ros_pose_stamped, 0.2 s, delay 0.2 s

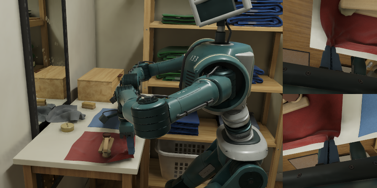R 332 31 41, -11 -1 -99, 1 -100 1, 2. L 326 194 39, -11 -1 -99, 1 -100 1, 2. Base. Camera 191 1116 542, 11 -95 -30, -99 -12 2
right_pose: {position: {x: 0.3319, y: 0.0313, z: 0.0414}, orientation: {x: 0.999, y: 0.005, z: -0.053, w: 0.004}}
right_gripper: {position: 0.0015}
left_pose: {position: {x: 0.3256, y: 0.1936, z: 0.0391}, orientation: {x: 0.998, y: 0.004, z: -0.055, w: 0.006}}
left_gripper: {position: 0.0016}
base: {forward: 0.0000, left: 0.0000, turn_left: 0.000}

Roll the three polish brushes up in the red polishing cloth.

right_pose: {position: {x: 0.3565, y: 0.0310, z: 0.0657}, orientation: {x: 0.997, y: 0.005, z: -0.081, w: 0.007}}
right_gripper: {position: 0.0018}
left_pose: {position: {x: 0.3476, y: 0.1935, z: 0.0614}, orientation: {x: 0.996, y: 0.002, z: -0.087, w: 0.006}}
left_gripper: {position: 0.0000}
